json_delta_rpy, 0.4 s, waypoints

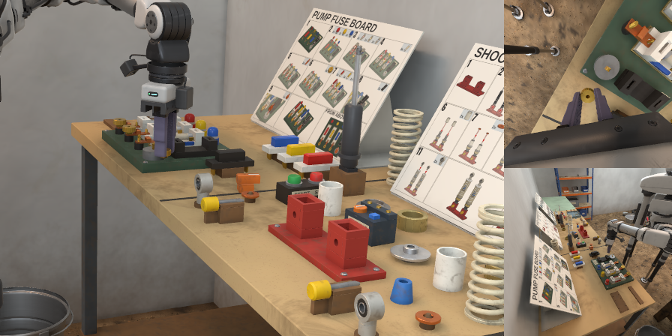R 464 -248 822, 0 1 -100, 98 20 0, 24. Base. Camera -728 -1085 1208, 84 46 -28, 50 -87 6

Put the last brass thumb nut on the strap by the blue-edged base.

{"arm": {"position": {"x": 38.1, "y": 61.2, "z": 33.4}, "rotation": {"roll": 0.2, "pitch": -0.5, "yaw": 44.9}, "grip": 0.00}, "base": {"forward": 0.1, "left": -0.4, "turn_left": 0.0}}
